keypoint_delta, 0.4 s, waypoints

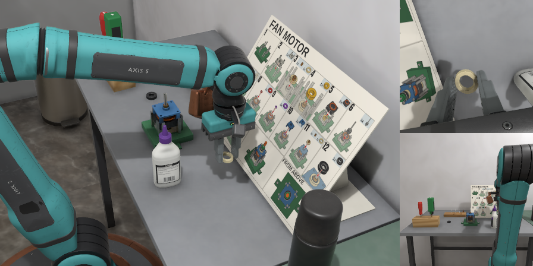R 65 787 906, 0 100 -1, -91 -1 -41, 29. Camera 889, 0 62 78, 100 0 0

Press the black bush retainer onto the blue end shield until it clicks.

R417449631501500503501500503
